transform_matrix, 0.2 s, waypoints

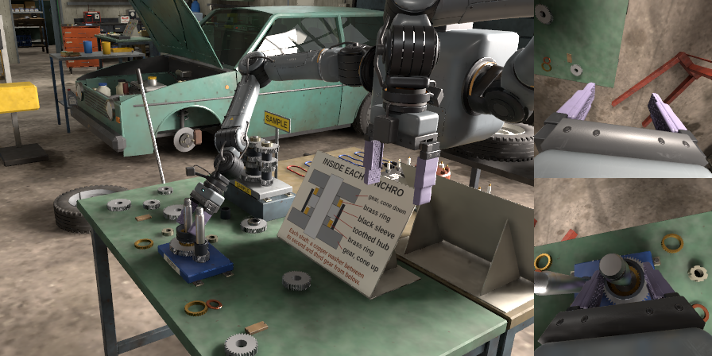R 530 -372 100, 65 -1 -76, -1 -100 0, 69. L 500 343 446, 0 0 -100, 0 100 0, 94. Base. Camera 1099 861 732, -53 -78 -34, -83 56 1
right matrix: 0.759 -0.012 0.651 0.530 -0.008 -1.000 -0.009 -0.372 0.651 0.002 -0.759 0.100; gripper: 0.069
left matrix: -1.000 0.000 0.000 0.500 0.000 1.000 0.000 0.343 0.000 0.000 -1.000 0.446; gripper: 0.094
base: 0.000 0.000 0.000

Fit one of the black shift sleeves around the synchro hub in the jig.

right matrix: 0.763 -0.012 0.646 0.530 -0.010 -1.000 -0.006 -0.372 0.646 -0.001 -0.763 0.101; gripper: 0.059
